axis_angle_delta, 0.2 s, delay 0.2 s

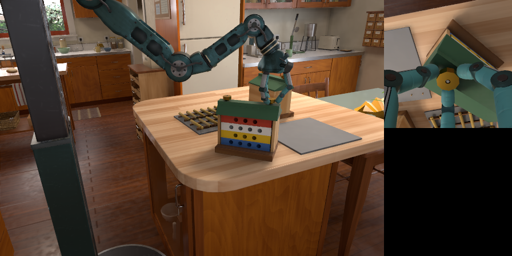R 574 -253 1121, 0 0 -100, -76 65 0, 29, tips 0 -22 152, 19 11 152, -20 12 152. Base. Camera -23 -971 1377, 36 86 -37, 92 -40 -3

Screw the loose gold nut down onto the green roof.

position: 0.0 0.0 0.0; rotation: 0.01 0.02 -1.00 23.1; gripper: 0.7; thumb: 0.0 1.6 -0.8; index: -2.0 -1.2 -1.1; middle: 2.1 -1.2 -1.2
